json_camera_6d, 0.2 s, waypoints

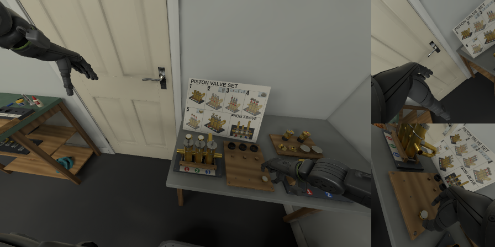R 336 210 530, 0 73 68, -37 -63 68, 24, tips 12 14 104, 13 64 105, 5 36 62, -8 34 56, -18 33 50. L -303 -118 386, 0 73 68, -15 67 -72, 81, tips 13 10 103, 18 -89 104, 3 -90 105, -11 -90 102, -24 -88 86. Base. Camera 563, 0 -73 -68
{"right": {"position": [0.336, 0.210, 0.530], "rotation": [-0.927, 0.257, -0.272, -0.375, -0.628, 0.682], "gripper": 0.024, "thumb": [0.012, 0.014, 0.104], "index": [0.013, 0.064, 0.105], "middle": [0.005, 0.036, 0.062], "ring": [-0.008, 0.034, 0.056], "little": [-0.018, 0.033, 0.050]}, "left": {"position": [-0.303, -0.118, 0.386], "rotation": [0.988, 0.104, -0.113, -0.154, 0.673, -0.724], "gripper": 0.081, "thumb": [0.013, 0.010, 0.103], "index": [0.018, -0.089, 0.104], "middle": [0.003, -0.090, 0.105], "ring": [-0.011, -0.090, 0.102], "little": [-0.024, -0.088, 0.086]}, "base": [0.000, 0.000, 0.000]}

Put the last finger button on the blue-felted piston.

{"right": {"position": [0.336, 0.218, 0.539], "rotation": [-0.927, 0.254, -0.276, -0.375, -0.636, 0.675], "gripper": 0.024, "thumb": [0.013, 0.013, 0.104], "index": [0.012, 0.064, 0.105], "middle": [0.005, 0.037, 0.062], "ring": [-0.008, 0.034, 0.056], "little": [-0.018, 0.033, 0.051]}, "left": {"position": [-0.303, -0.118, 0.386], "rotation": [0.988, 0.103, -0.114, -0.154, 0.674, -0.723], "gripper": 0.081, "thumb": [0.013, 0.010, 0.103], "index": [0.018, -0.089, 0.104], "middle": [0.003, -0.090, 0.105], "ring": [-0.011, -0.090, 0.102], "little": [-0.024, -0.088, 0.086]}, "base": [0.000, 0.000, 0.000]}
